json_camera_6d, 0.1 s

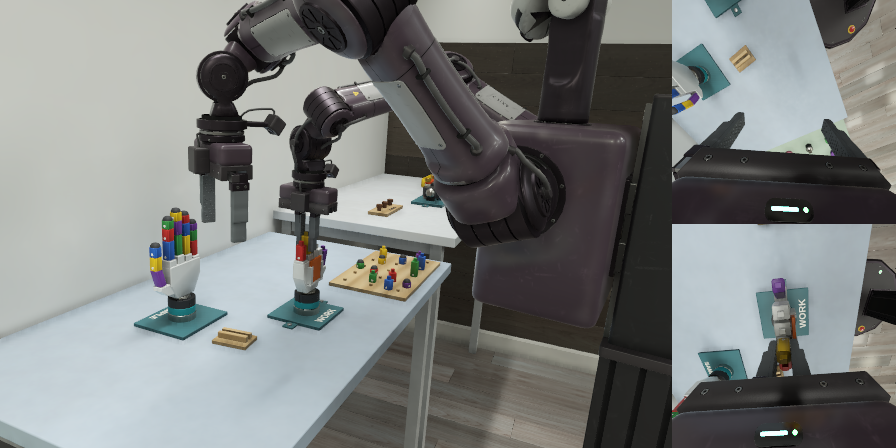R -61 41 1090, -5 97 25, 90 15 -40, 17. L -167 -1 782, -5 97 25, 54 23 -81, 110. Base. Camera 466, 5 -97 -24
{"right": {"position": [-0.061, 0.041, 1.090], "rotation": [0.427, -0.202, 0.881, 0.903, 0.153, -0.403], "gripper": 0.017}, "left": {"position": [-0.167, -0.001, 0.782], "rotation": [0.841, -0.094, 0.533, 0.539, 0.232, -0.810], "gripper": 0.110}, "base": [0.000, 0.000, 0.000]}

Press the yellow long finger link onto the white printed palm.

{"right": {"position": [-0.063, 0.043, 1.090], "rotation": [0.419, -0.196, 0.886, 0.906, 0.144, -0.397], "gripper": 0.032}, "left": {"position": [-0.170, 0.000, 0.783], "rotation": [0.841, -0.097, 0.532, 0.539, 0.230, -0.810], "gripper": 0.110}, "base": [0.000, 0.000, 0.000]}
